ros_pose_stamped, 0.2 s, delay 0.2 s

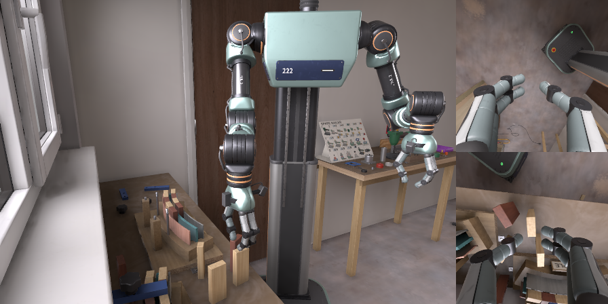R 530 -228 931, 1 -1 -100, 78 63 0, 29, tips 0 -23 145, 12 23 147, -12 23 147. L 305 299 1017, 0 -1 -100, -75 -66 1, 23, tips 0 21 145, 12 -19 146, -12 -19 146. Base. Camera 1169 -207 1320, -97 -7 -25, -7 100 -1
right_pose: {position: {x: 0.5297, y: -0.2284, z: 0.9308}, orientation: {x: 0.433, y: 0.902, z: -0.001, w: 0.004}}
right_gripper: {position: 0.0290}
right_thumb: {thumb_x: 0.0000, thumb_y: -0.0234, thumb_z: 0.1452}
right_index: {index_x: 0.0115, index_y: 0.0227, index_z: 0.1468}
right_middle: {middle_x: -0.0115, middle_y: 0.0227, middle_z: 0.1466}
left_pose: {position: {x: 0.3054, y: 0.2990, z: 1.0173}, orientation: {x: 0.911, y: -0.411, z: -0.001, w: 0.003}}
left_gripper: {position: 0.0233}
left_thumb: {thumb_x: 0.0000, thumb_y: 0.0210, thumb_z: 0.1452}
left_index: {index_x: 0.0115, index_y: -0.0195, index_z: 0.1464}
left_middle: {middle_x: -0.0115, middle_y: -0.0195, middle_z: 0.1464}
base: {forward: 0.0000, left: 0.0000, turn_left: 0.000}

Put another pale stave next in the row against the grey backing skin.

right_pose: {position: {x: 0.5290, y: -0.2288, z: 0.9062}, orientation: {x: 0.432, y: 0.902, z: 0.001, w: 0.002}}
right_gripper: {position: 0.0233}
right_thumb: {thumb_x: 0.0000, thumb_y: -0.0199, thumb_z: 0.1447}
right_index: {index_x: 0.0115, index_y: 0.0192, index_z: 0.1463}
right_middle: {middle_x: -0.0115, middle_y: 0.0197, middle_z: 0.1461}
left_pose: {position: {x: 0.3051, y: 0.2988, z: 1.0175}, orientation: {x: 0.912, y: -0.411, z: -0.001, w: 0.003}}
left_gripper: {position: 0.0242}
left_thumb: {thumb_x: 0.0000, thumb_y: 0.0218, thumb_z: 0.1452}
left_index: {index_x: 0.0115, index_y: -0.0194, index_z: 0.1463}
left_middle: {middle_x: -0.0115, middle_y: -0.0194, middle_z: 0.1463}
